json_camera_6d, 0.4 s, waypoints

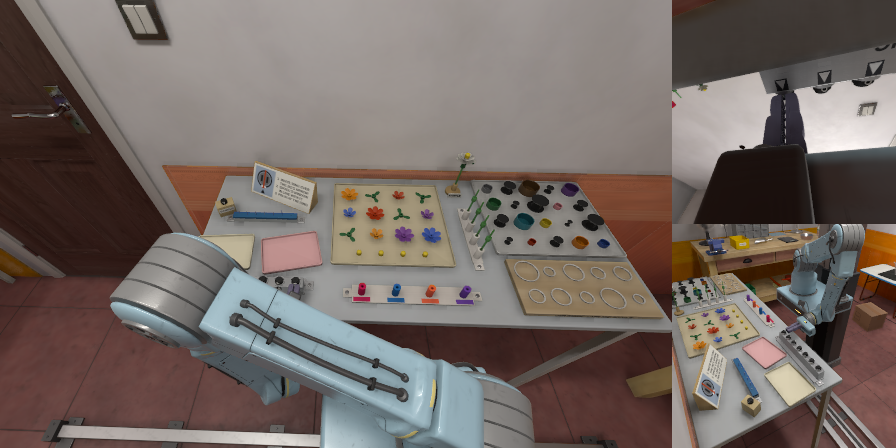R -98 156 707, 7 -65 76, -100 -6 4, 2. Base. Camera 697, 0 -63 -77
{"arm": {"position": [-0.098, 0.156, 0.707], "rotation": [-0.020, 0.758, 0.652, -0.997, -0.061, 0.040], "gripper": 0.002}, "base": [0.000, 0.000, 0.000]}

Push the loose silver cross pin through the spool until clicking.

{"arm": {"position": [-0.096, 0.155, 0.707], "rotation": [-0.019, 0.760, 0.650, -0.998, -0.057, 0.038], "gripper": 0.009}, "base": [0.000, 0.000, 0.000]}
